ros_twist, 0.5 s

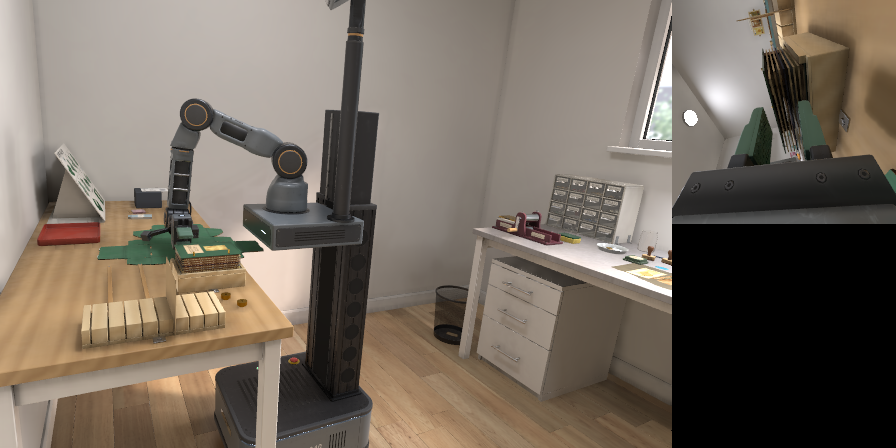R 402 81 80, 2 99 -14, 2 -14 -99, 31. Base. Camera 612 1355 460, -47 -85 -23, -88 47 8

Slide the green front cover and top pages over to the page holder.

twist: {linear: {x: 0.002, y: 0.026, z: 0.002}, angular: {x: 0.00, y: 0.02, z: 0.00}}
gripper: {position: 0.031}
cmd_vel: {linear: {x: 0.000, y: 0.000}, angular: {z: 0.000}}
